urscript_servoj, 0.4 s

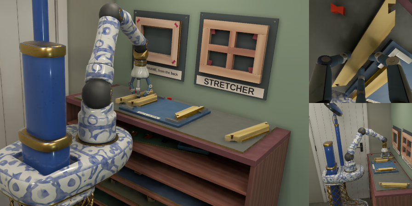R joints -35 32 -19 93 11 57 102, 518 181 34, 0 0 -100, 3 -100 0, 42, tips 0 -33 146, 22 16 145, -21 15 144. Torso joints 504. Base. Camera -775 -881 519, 77 57 -30, 61 -79 6
servoj([-0.6156, 0.5543, -0.3256, 1.6251, 0.1987, 0.9933, 1.7722])
rq_move(180)
set_thumb([0.000, -0.033, 0.146])
set_index([0.022, 0.016, 0.145])
set_middle([-0.021, 0.015, 0.144])
set_torso([0.504])
set_base([0.000, 0.000, 0.0000])

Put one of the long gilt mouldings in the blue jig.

servoj([-0.6095, 0.4829, -0.3276, 1.6127, 0.1671, 1.0709, 1.7208])
rq_move(211)
set_thumb([0.000, -0.013, 0.139])
set_index([0.009, 0.001, 0.138])
set_middle([-0.011, 0.001, 0.139])
set_base([0.000, 0.000, 0.0001])
